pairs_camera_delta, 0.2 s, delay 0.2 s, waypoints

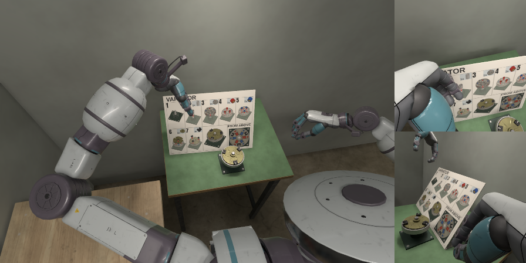R 434 15 1025, -49 62 62, -70 -70 15, 0, tips 20 51 152, 30 65 155, 5 64 154. L -37 -97 920, 49 74 47, 18 44 -88, 70, tips 21 -13 154, 30 -103 155, 6 -103 155. Base. Camera 1029, 0 -58 -81

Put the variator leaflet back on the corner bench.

R: position x=-1 y=+1 z=+0 rotation rx=+0.0 ry=+0.1 rz=-0.1 thumb thumb_x=+1 thumb_y=+2 thumb_z=+0 index index_x=-1 index_y=-3 index_z=-1 middle middle_x=+0 middle_y=-2 middle_z=-2 | L: position x=-16 y=+49 z=-20 rotation rx=-2.0 ry=+1.4 rz=+1.7 grip=-1 thumb thumb_x=+0 thumb_y=+1 thumb_z=+0 index index_x=+0 index_y=+0 index_z=+0 middle middle_x=+0 middle_y=+0 middle_z=+0 | base forward=+0 left=+0 turn_left=+0.0
